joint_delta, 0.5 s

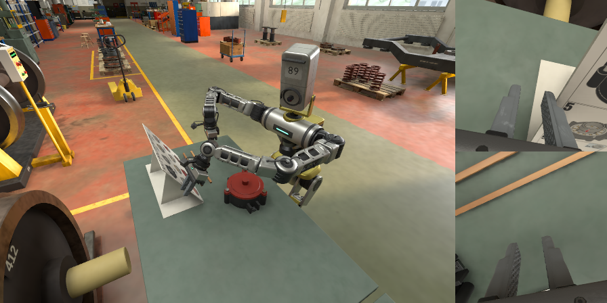R joints 117 67 -106 121 -76 93 75, 359 -269 128, 0 0 -100, -37 -93 0, 26. L joints 90 -2 -76 55 -123 76 45, 642 -48 148, 56 -11 -82, -18 -98 0, 26. Torso joints 358. Base. Camera 888 539 774, -51 -64 -58, -78 62 0

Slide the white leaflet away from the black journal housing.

L501500498502498500504501 B500500500
